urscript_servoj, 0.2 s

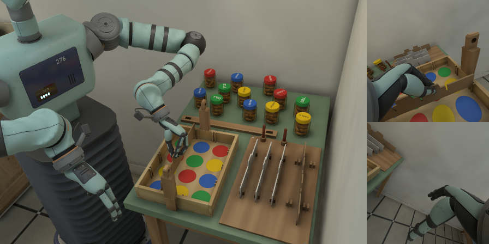R joints 96 68 -85 118 -141 81 -123, 508 -170 1038, -1 0 -100, 100 0 -1, 81, tips 13 -10 103, 18 89 104, 3 90 105. L joints 59 59 -71 132 52 -97 158, 440 127 917, 19 -41 -89, -88 -47 3, 0, tips 13 -33 105, 18 -43 106, 3 -46 105. Torso joints 266. Base. Camera 993 -371 1624, -56 55 -62, 75 65 -9
servoj([1.6778, 1.1952, -1.4845, 2.0653, -2.4567, 1.4059, -2.1542]) # right
rq_move(0) # right
set_thumb([0.013, -0.010, 0.103]) # right
set_index([0.018, 0.089, 0.104]) # right
set_middle([0.003, 0.090, 0.105]) # right
servoj([1.0224, 1.0258, -1.2465, 2.3122, 0.9120, -1.6946, 2.7585]) # left
rq_move(255) # left
set_thumb([0.013, -0.033, 0.105]) # left
set_index([0.018, -0.043, 0.106]) # left
set_middle([0.003, -0.046, 0.105]) # left
set_torso([0.266])
set_base([0.000, 0.000, 0.0000])

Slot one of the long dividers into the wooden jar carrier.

servoj([1.0020, 1.0107, -1.2582, 2.2889, 0.8771, -1.6787, 2.7490]) # left
set_thumb([0.017, -0.048, 0.100]) # left
set_index([0.017, -0.038, 0.103]) # left
set_middle([0.003, -0.042, 0.104]) # left
set_base([0.000, 0.000, -0.0001])
